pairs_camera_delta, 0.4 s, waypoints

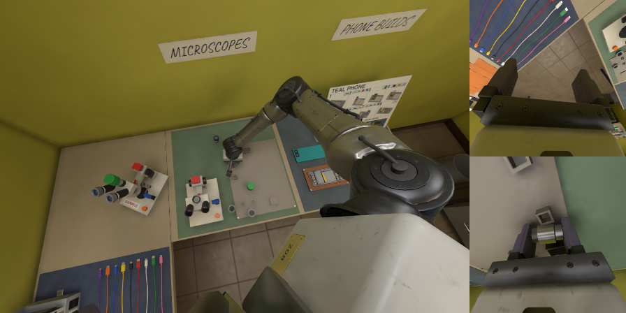R -9 22 914, 1 36 93, -100 2 0, 45. L -367 404 383, 0 36 93, 64 -71 28, 94. Base. Head -50 69. Camera 1646, 0 -36 -93

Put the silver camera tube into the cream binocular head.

R: position x=+12 y=-7 z=-29 rotation rx=+0.0 ry=+4.4 rz=+11.2 grip=-10 | head pan=+0.1 tilt=+0.0
